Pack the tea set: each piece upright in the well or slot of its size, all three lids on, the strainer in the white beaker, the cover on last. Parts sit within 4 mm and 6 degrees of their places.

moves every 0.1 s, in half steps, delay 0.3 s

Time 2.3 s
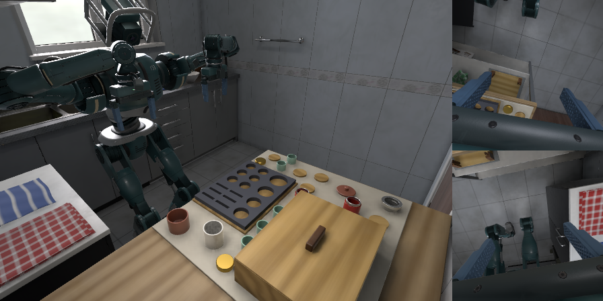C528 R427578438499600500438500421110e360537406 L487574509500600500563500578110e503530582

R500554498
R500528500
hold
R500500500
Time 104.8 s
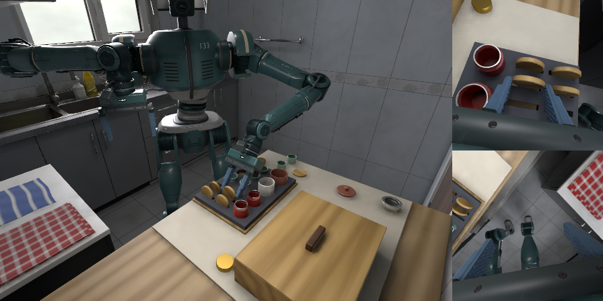C528 R432572411500600501403500476110e358519425 L499618402457577453426500567048e580555473

L500510500
L500508500
hold
hold
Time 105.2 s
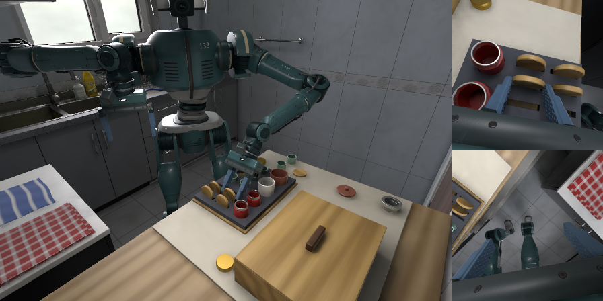C528 R432572411500600501403500476110e358519425 L499620402457577453426500567048e579556473

L500502500500500500510
L500502500500500500504
hold
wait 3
L500500500
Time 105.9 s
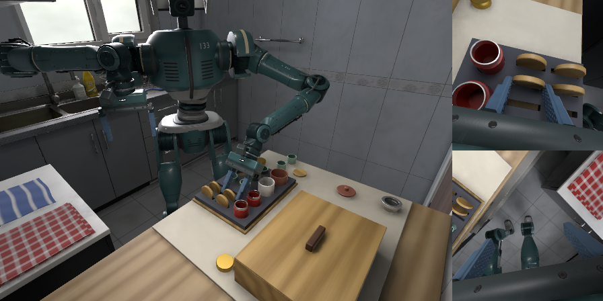C528 R432572411500600501403500476110e358519425 L499621402457577452426500567048e579557474

hold
L502490498
L500464500
L507442505506494501500e515464501
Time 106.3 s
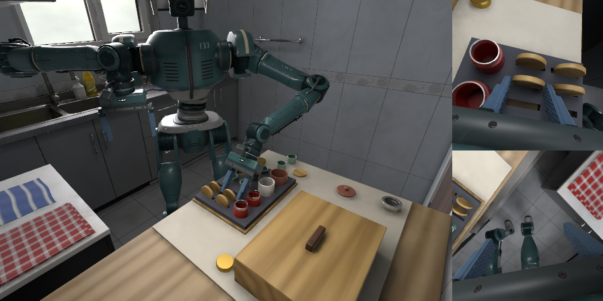C528 R432572411500600501403500476110e358519425 L499621402457577453426500567052e579557473

L528436517521482504500
L546444528534472507500
L560462535543464510500
L567480540549460511504
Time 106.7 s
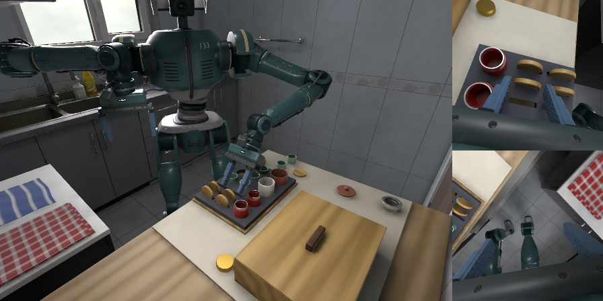C528 R432572411500600501403500476110e358519425 L502610403459579455422495562052e582550474

L570492543551456512500
L570500543551456512505
L570504543553456512500
L568508544553458512500
